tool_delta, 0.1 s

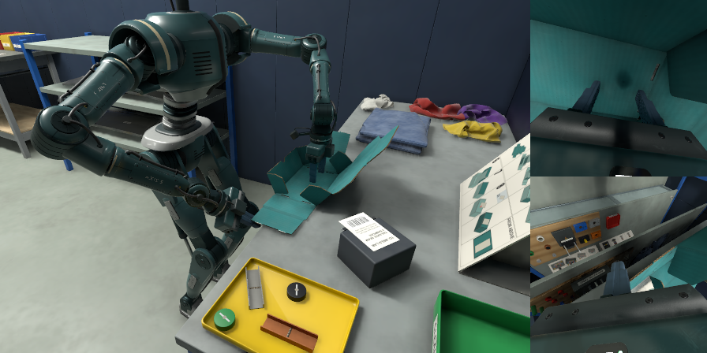R -28 559 695, 69 67 26, 13 -46 88, 0. L 173 526 914, 1 100 0, 51 0 86, 63. Base. Camera 1341, 0 50 86, 100 0 0

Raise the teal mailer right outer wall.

R478513481500500500501 L501501514499500500501 B500500500
